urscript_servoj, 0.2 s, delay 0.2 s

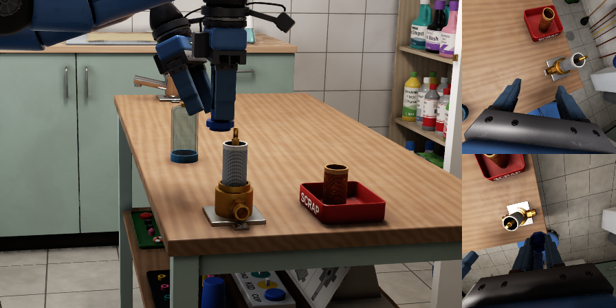R joints -29 30 78 0 -108 -167, 537 39 193, 0 -1 -100, 28 -96 1, 25. L joints 12 -6 115 17 -86 160, 479 233 161, 43 -21 -88, -21 -97 13, 71. Torso joints 829. Base. Camera 669 -1082 408, -10 96 -24, 99 11 3
servoj([-0.5105, 0.5168, 1.3608, -0.0042, -1.8851, -2.9189]) # right
rq_move(187) # right
servoj([0.2087, -0.1062, 2.0120, 0.2969, -1.5053, 2.7915]) # left
rq_move(63) # left
set_torso([0.829])
set_base([0.000, 0.000, 0.0000])

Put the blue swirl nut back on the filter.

servoj([-0.6033, 0.6748, 1.0802, 0.0028, -1.7553, -2.9491]) # right
rq_move(217) # right
servoj([0.4511, 0.0225, 1.9371, 0.1961, -1.7997, 2.8836]) # left
rq_move(55) # left
set_base([0.000, 0.000, 0.0001])
